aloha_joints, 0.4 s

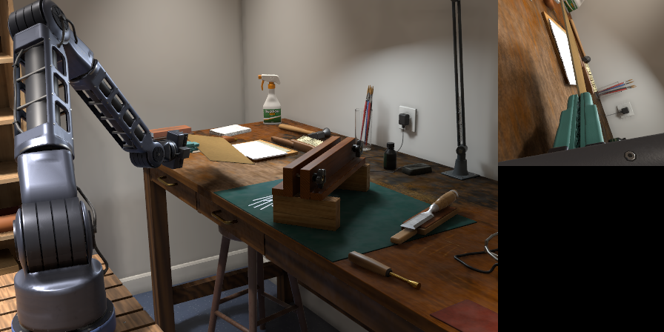R joints -80 43 -33 112 -149 47 -74, 721 556 113, 88 46 -12, 19 -12 97, 2. Camera -81 -1277 597, 46 85 -27, 87 -49 -3
[-1.395, 0.750, -0.577, 1.950, -2.608, 0.814, -1.292, 0.02]

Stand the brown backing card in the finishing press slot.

[-1.297, 0.535, -0.576, 1.986, -2.568, 0.506, -1.208, 0.00]
